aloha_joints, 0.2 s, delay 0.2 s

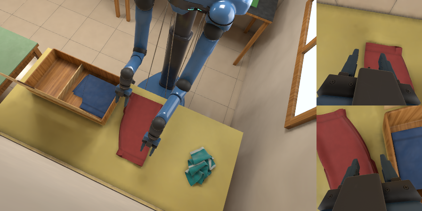R joints -12 8 114 -4 -92 11, 563 -129 177, 51 4 -86, 1 -100 -4, 54. L joints -5 37 68 -3 -69 4, 772 163 178, 59 0 -81, -2 -100 -1, 52. Torso joints 737. Base. Camera 979 217 1403, -38 -9 -92, -43 90 9
[-0.092, 0.644, 1.187, -0.056, -1.208, 0.071, 0.55, -0.209, 0.148, 1.998, -0.069, -1.612, 0.188, 0.58, 0.737, 0.000, 0.000, 0.000]

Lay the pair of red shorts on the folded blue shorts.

[-0.079, 0.595, 1.282, 0.033, -1.348, -0.234, 0.60, -0.253, 0.209, 1.919, -0.143, -1.693, 0.499, 0.63, 0.737, 0.000, 0.000, 0.000]
